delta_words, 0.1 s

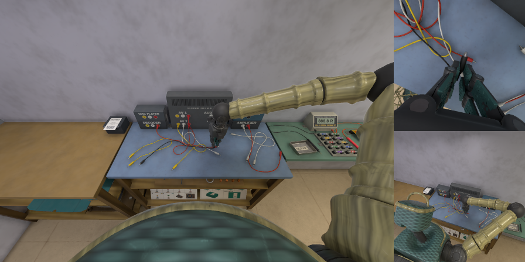R 101 583 480, -4 99 11, 97 1 24, 11. Base. Head 0 46. Camera 683, 0 72 70, 100 0 0

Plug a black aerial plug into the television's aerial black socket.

R right 30 up 1 away 31 cw 13 close 11 B500500500
